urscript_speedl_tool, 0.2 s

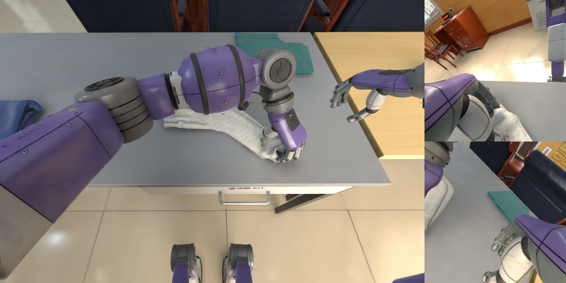R 342 339 288, 1 100 0, -41 1 91, 37, tips 15 21 124, 21 72 125, 4 73 125, -12 72 121. L 167 414 209, -5 100 5, -69 -7 72, 40, tips 15 -18 125, 21 -73 126, 4 -73 125, -12 -74 122. Base. Head 0 60. Camera 1191, 0 87 50, 100 0 0

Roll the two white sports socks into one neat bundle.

speedl(in_tool([0.000, 0.000, 0.000, 0.00, 0.00, 0.00]), a=5) # right
rq_move(157) # right
set_thumb([0.000, 0.000, 0.000]) # right
set_index([0.000, 0.000, 0.000]) # right
set_middle([0.000, 0.000, 0.000]) # right
set_ring([0.000, 0.000, 0.000]) # right
speedl(in_tool([-0.001, 0.011, 0.003, 0.00, 0.00, 0.00]), a=5) # left
rq_move(169) # left
set_thumb([0.000, -0.011, 0.000]) # left
set_index([0.000, 0.016, 0.000]) # left
set_middle([0.000, 0.016, 0.000]) # left
set_ring([0.000, 0.015, 0.000]) # left
set_base([0.000, 0.000, 0.00])
set_head([0.00, 0.00])
